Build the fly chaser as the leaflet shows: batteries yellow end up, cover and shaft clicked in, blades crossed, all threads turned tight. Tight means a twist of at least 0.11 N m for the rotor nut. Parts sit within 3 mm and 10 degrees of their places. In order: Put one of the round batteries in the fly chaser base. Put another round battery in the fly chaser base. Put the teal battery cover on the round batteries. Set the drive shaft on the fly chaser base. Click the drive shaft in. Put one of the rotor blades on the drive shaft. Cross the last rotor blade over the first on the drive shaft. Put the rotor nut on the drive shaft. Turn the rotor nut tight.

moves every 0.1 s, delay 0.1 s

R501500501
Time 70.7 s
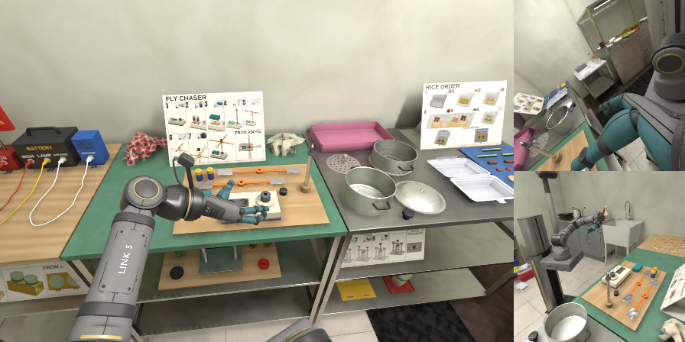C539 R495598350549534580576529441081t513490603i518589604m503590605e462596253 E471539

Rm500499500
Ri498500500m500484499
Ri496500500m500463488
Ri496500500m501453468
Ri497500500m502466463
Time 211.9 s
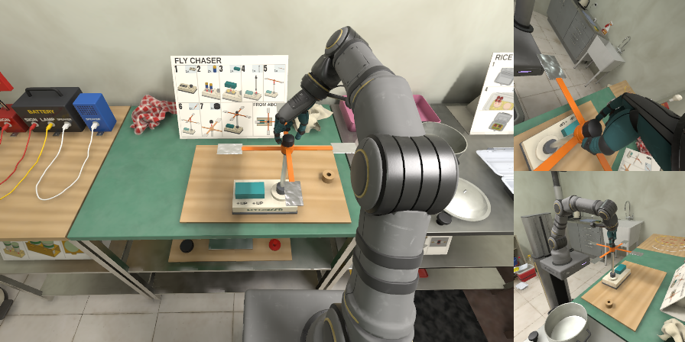C551 R521604361500600500409500458022t513515605i513563605m506537562e541558298 E501550

R501500500500494500500
hold
hold
hold
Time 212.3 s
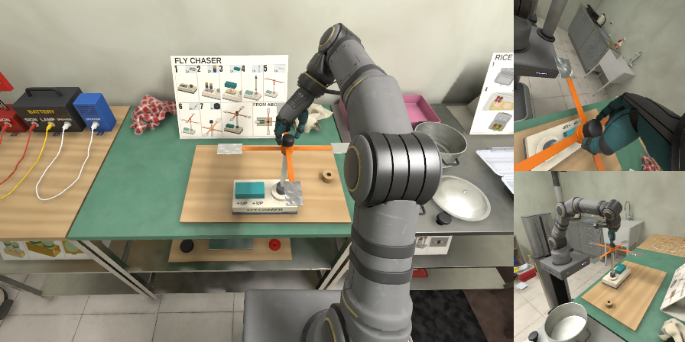C551 R521604361500600500413500450022t513515605i512563605m506537562e541559299 E501550

Rt499504500i500497501
Rt499506500i500495501
Ri501495500
Rt500505500i500492500
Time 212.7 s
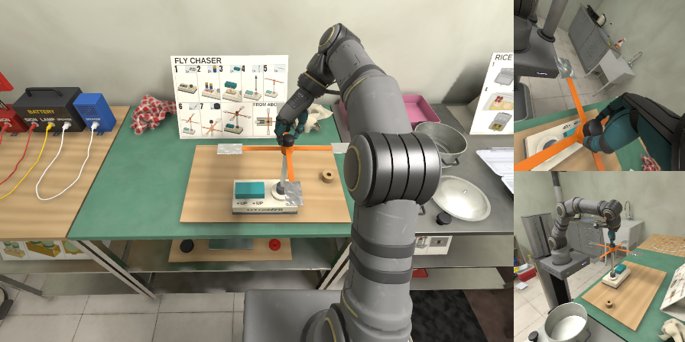C551 R521604361500600500413500450016t512520605i512560606m506537562e541559299 E501550

Rt500501499i500496499
Rt501505498i501493498
Rt501510497i502490497m500500498
Rt501512497i502488497m500500497
R501499500500505500500
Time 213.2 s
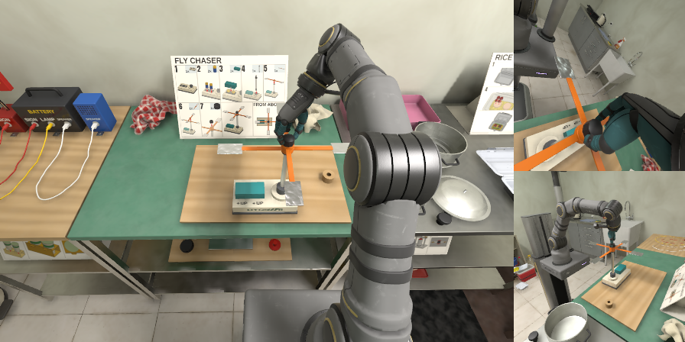C551 R521604361500600500413500450014t513521604i513558605m506537560e541559299 E501550

R501498500500525500500m500500497
R501498500500547500500
R501498500500563500500t501511498m500500497
R501498500500570500500
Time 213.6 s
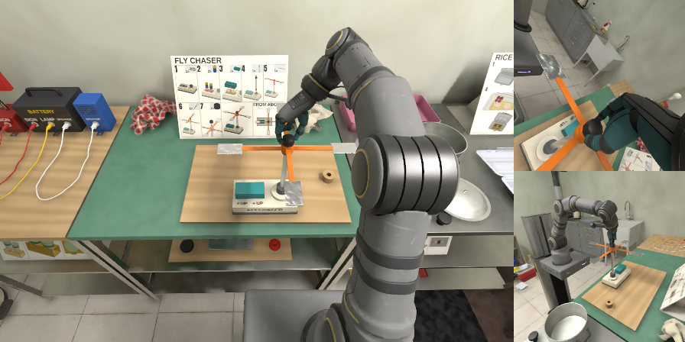C551 R521604361500600500401500488014t512521604i513557605m506537557e542553290 E501550

R501498500500572500500
R502498500500572500500m500500498
R502499500501570500500
R502499500501567500500
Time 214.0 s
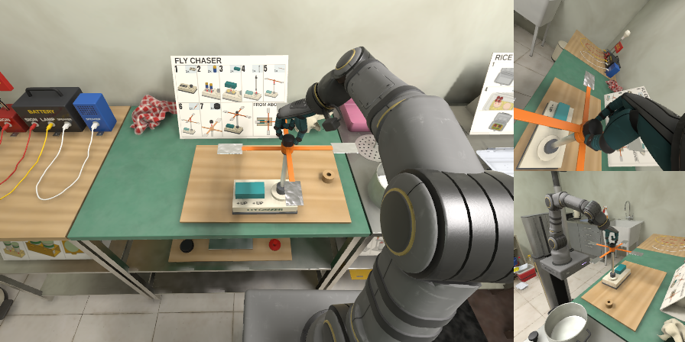C551 R521604362501600499422501563014t512521604i513558605m506537554e541547271 E501550

R502498500501563500500m500501498
R502498501501560500500
R501498501501556500500
R501499501501555499500
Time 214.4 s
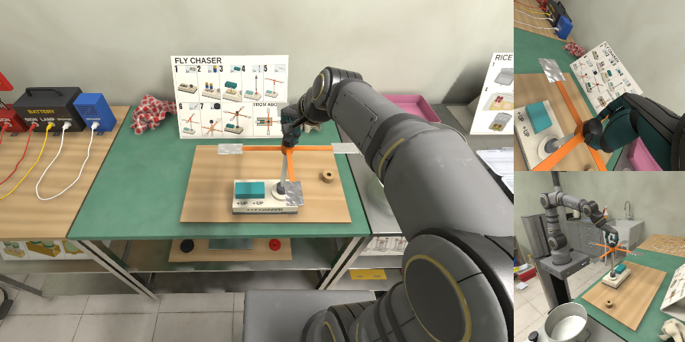C551 R521604361500600499473501596014t513522604i513558606m506538553e542546262 E501550

R502499501501554499500
R502499501501556499500
R502498501501560499500
R502498501501566500500
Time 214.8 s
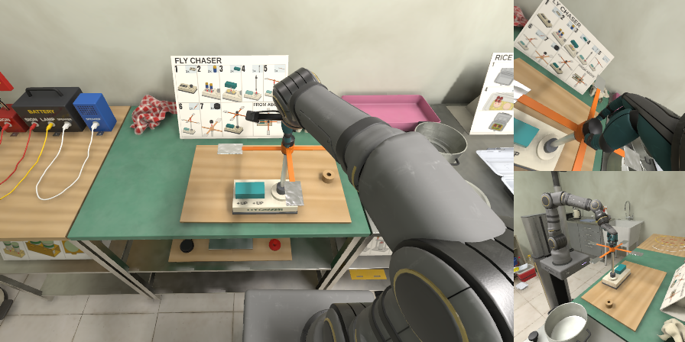C551 R521604361500600499541501591014t513522604i513558606m506538553e539546264 E501550

R502498501501570500500
R502498500501567499500
R502499500501548499500
hold
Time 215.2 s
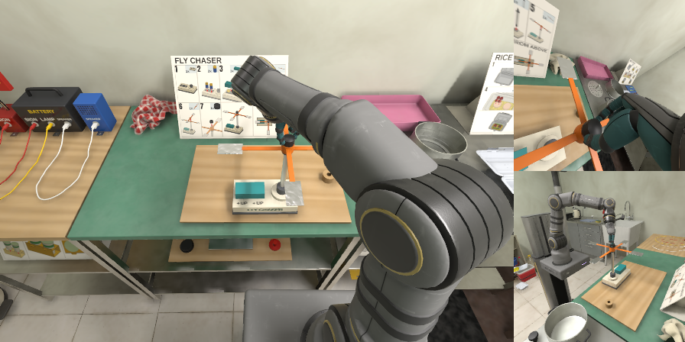C551 R521604362500600500591500541014t513521605i513557605m506538553e536549280 E501550

hold
hold
hold
Rt501511497i501490497
R502499500499498500500t500505499i500495499
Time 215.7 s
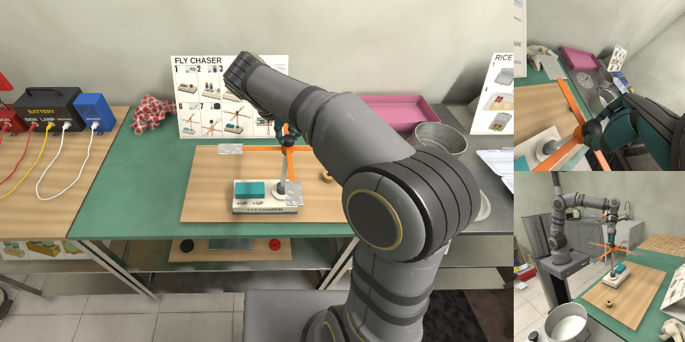C551 R521604362500600501594500534015t513520605i513556605m506538553e536550282 E501550

R502499500499493500500t500501500i500501500
R502499500500474500500t500499500
R501499500500454501500t500499500i500502500
R501499500500438501500t499498500i500502500
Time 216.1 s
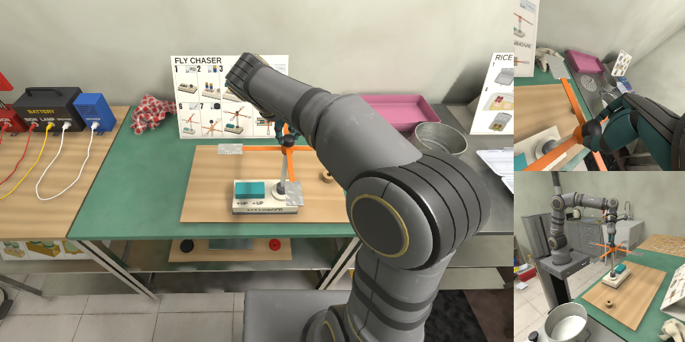C551 R521604362500600500588500547018t513518605i513558605m506538553e536549280 E501550

R500499499500431500500t499498500i500503500
R500500500501430500500t500497500i500504500m500499504
R500499500501432500500t500498500m500500505
R501499501501435501500m500500505
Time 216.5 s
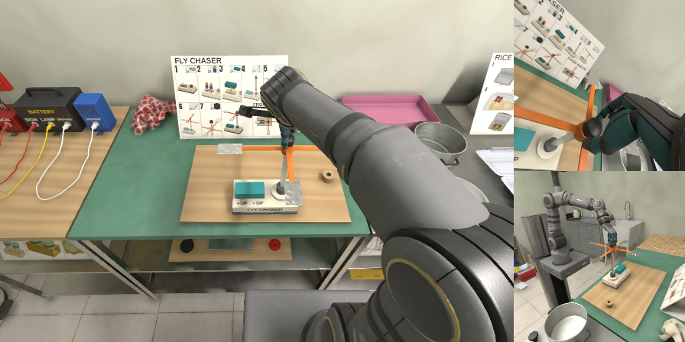C551 R521605361500600499524501597022t513515605i513562605m506537556e539546262 E501550

R501498502501437501500m499500505
R501498502502438501500m499499504
R501498503502437501500m500499504
R500499502501434502500t500501500
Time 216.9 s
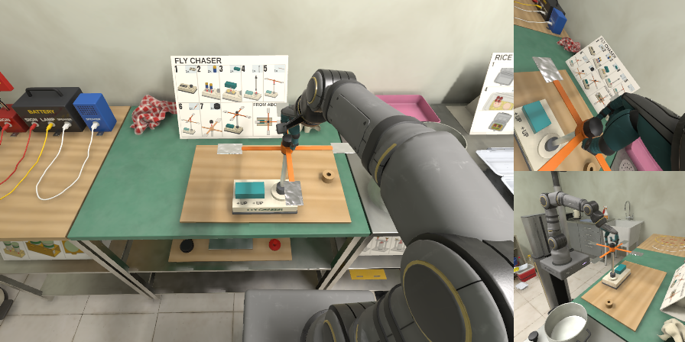C551 R521604361501600499456502590022t513515605i513563606m505537561e541546263 E501550

R500499502501431502500m500500501
R500499502501429502500
R500499501501428502500
R500499501500428501500e496521564
